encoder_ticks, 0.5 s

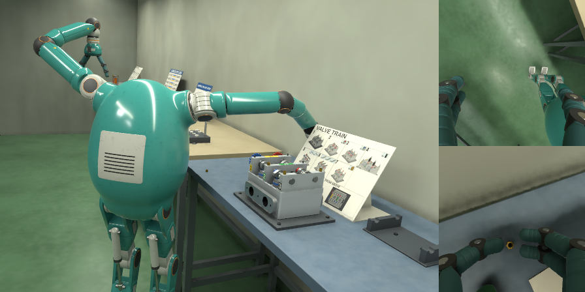R joints 68 94 -97 62 89 -56 154, 347 -788 885, -5 -45 -89, -95 -27 18, 18, tips 0 -18 129, 12 17 131, -12 17 130. L joints 166 97 -131 94 -60 111 -68, 337 430 1255, 0 0 -100, 0 -100 0, 126, tips 0 75 145, 12 -74 147, -12 -74 147. Torso joints 484. Base. Camera -1420 -598 1400, 95 19 -24, 21 -98 7
2818,3114,945,2758,3065,1414,3796,18,0,-18,129,12,17,131,-12,17,130,3934,3154,562,3117,1366,3306,1278,126,0,75,145,12,-74,147,-12,-74,147,484,0,0,2048

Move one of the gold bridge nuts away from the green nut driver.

2799,3098,943,2747,3064,1437,3797,18,0,-18,129,12,17,131,-12,17,130,3935,3154,563,3117,1366,3307,1278,126,0,75,145,12,-74,147,-12,-74,147,484,0,0,2048
